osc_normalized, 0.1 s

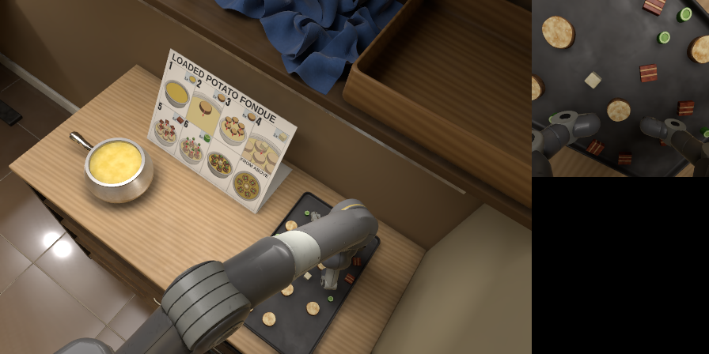R 707 3 841, 3 4 -100, 65 76 5, 45, tips 0 -35 158, 30 125 157, 0 33 160, -30 125 157. Base. Camera 285 -141 1923, 36 35 -87, 79 -61 8

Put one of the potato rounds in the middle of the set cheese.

[-0.003, -0.005, -0.020, 0.000, 0.000, 0.000, 0.40, 0.000, 0.000, 0.000, 0.000, 0.000, 0.000, 0.000, 0.000, 0.000, 0.000, 0.000, 0.000, 0.000, 0.000, 0.000]
